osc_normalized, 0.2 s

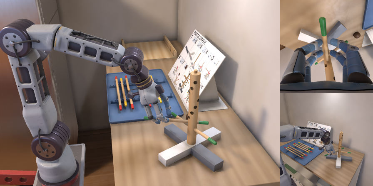R 748 -84 131, 41 -5 -91, 42 90 14, 18, tips 18 -17 147, 18 18 146, -18 17 146, -18 -17 146. Camera 568 -958 722, 10 87 -48, 99 -13 -4

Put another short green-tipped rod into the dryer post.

[-0.003, -0.015, 0.000, 0.000, 0.000, 0.000, 0.84, 0.000, 0.009, 0.000, 0.000, -0.009, 0.000, 0.000, -0.009, 0.000, 0.000, 0.009, 0.000]
